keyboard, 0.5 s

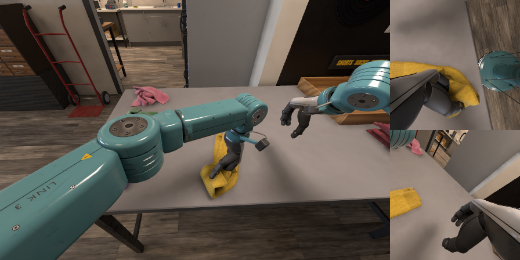R 304 327 362, 0 100 0, -1 0 100, 42, tips 15 18 124, 21 76 125, 4 75 126. L 63 422 248, -67 58 -47, -47 -82 -33, 8, tips 15 -33 125, 21 -55 125, 5 -55 125. Base. Head 0 43. Camera 1280, 0 68 73, 100 0 0

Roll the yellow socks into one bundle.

R> x1 L> d2 r3 w2 i1 q1 l1 z15 thumb 0 7 -1 index 0 -12 0 middle -1 -11 1
